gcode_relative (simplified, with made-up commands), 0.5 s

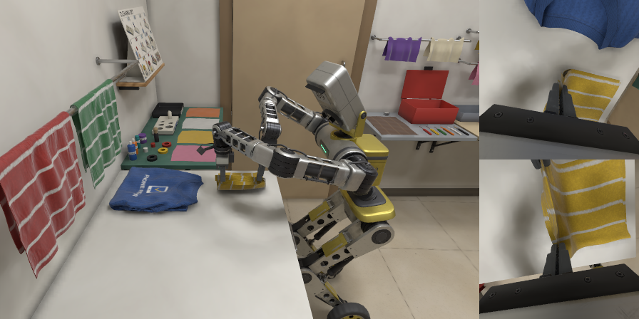R 380 55 869, 17 0 -98, -2 -100 0, 3. L 527 47 863, -1 0 -100, -3 -100 0, 4. Base. Camera 532 1110 1526, -6 -88 -48, -100 6 2

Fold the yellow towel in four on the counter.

T1 G91 G1 X-0.6 Y-52.3 Z16.2 A0.0 B0.0 C0.0 S1.1
T2 G91 G1 X1.9 Y-45.1 Z13.0 A-0.1 B-0.3 C0.0 S0.1
